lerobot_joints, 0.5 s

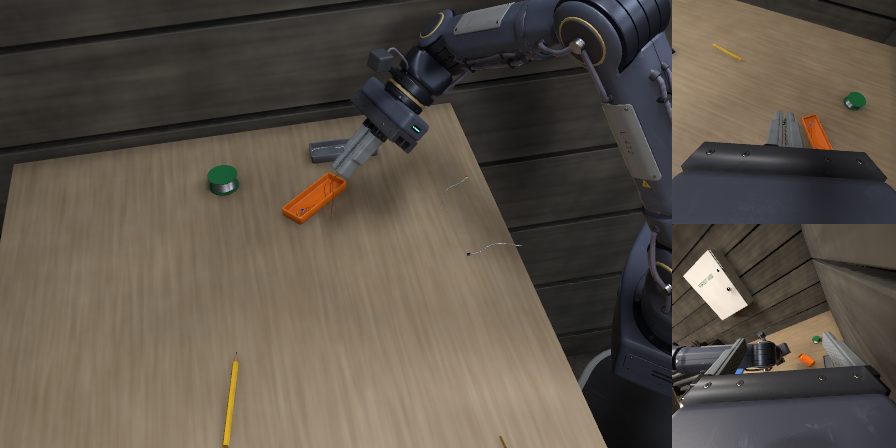R joints -7 -3 0 112 80 42 96, 465 -68 351, 58 81 -7, 73 -55 -41, 110. L joints -26 32 -10 97 107 -69 114, 543 261 126, 38 68 -63, 87 -49 0, 4. Torso joints 381. Camera 3 1052 903, 43 -60 -68, -84 -54 -5
{"right_j1.pos": -7.2, "right_j2.pos": -3.1, "right_j3.pos": 0.3, "right_j4.pos": 111.8, "right_j5.pos": 80.4, "right_j6.pos": 41.8, "right_j7.pos": 96.1, "right_grip.pos": 100, "left_j1.pos": -25.7, "left_j2.pos": 31.6, "left_j3.pos": -10.0, "left_j4.pos": 97.1, "left_j5.pos": 107.4, "left_j6.pos": -69.1, "left_j7.pos": 113.7, "left_grip.pos": 3, "t1.pos": 380.5}

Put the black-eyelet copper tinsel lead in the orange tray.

{"right_j1.pos": -7.2, "right_j2.pos": -3.3, "right_j3.pos": 0.3, "right_j4.pos": 111.9, "right_j5.pos": 80.3, "right_j6.pos": 41.8, "right_j7.pos": 96.2, "right_grip.pos": 100, "left_j1.pos": -22.7, "left_j2.pos": 42.8, "left_j3.pos": -10.2, "left_j4.pos": 80.8, "left_j5.pos": 108.1, "left_j6.pos": -69.8, "left_j7.pos": 109.6, "left_grip.pos": 0, "t1.pos": 380.6}
